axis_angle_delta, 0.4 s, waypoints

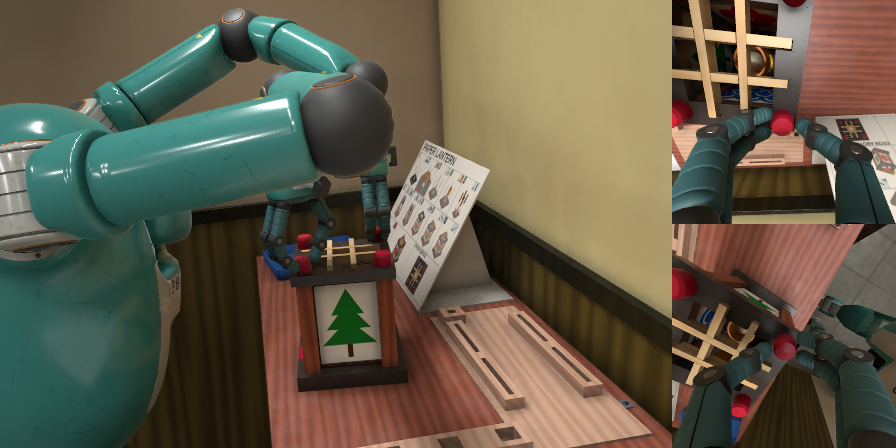R 338 -47 209, -1 1 -100, -92 -38 1, 26, tips 0 -22 145, 12 22 147, -12 21 146. L 481 43 209, 0 1 -100, 20 98 1, 25, tips 0 21 146, 12 -20 147, -12 -22 147. Base. Camera 193 -922 506, 22 94 -27, 97 -25 -9

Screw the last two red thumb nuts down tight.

right position: 0.0 0.0 -0.2; rotation: 0.01 -0.01 1.00 30.4; gripper: 1.6; thumb: 0.0 0.4 0.0; index: 0.0 -0.8 0.0; middle: 0.0 -0.5 0.0
left position: -0.1 0.0 -0.2; rotation: 0.00 -0.01 1.00 30.4; gripper: 0.4; thumb: 0.0 -0.2 -0.1; index: 0.0 0.3 -0.1; middle: 0.0 0.9 0.0
base: 0.0 0.0 0.0
